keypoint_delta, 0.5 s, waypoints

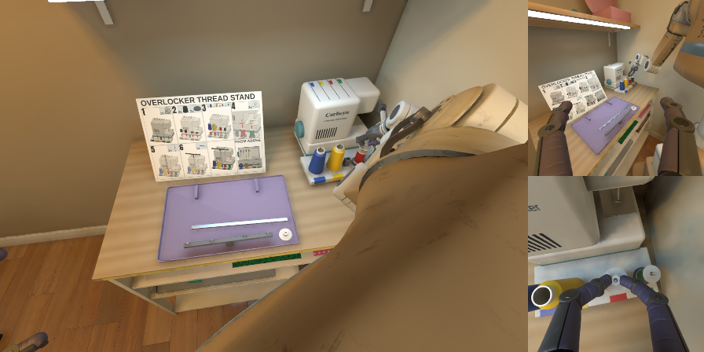R 366 586 610, 0 87 50, 100 0 0, 8, tips 0 -13 146, 0 12 147. L -321 332 65, 65 14 74, 75 2 -66, 126, tips 0 75 146, 0 -74 147. Base. Head -48 52. Camera 724, 0 79 62, 100 0 0

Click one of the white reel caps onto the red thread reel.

R498499500510502498493501499t500508497i500488495 L500500500501500500500500500 B500499500
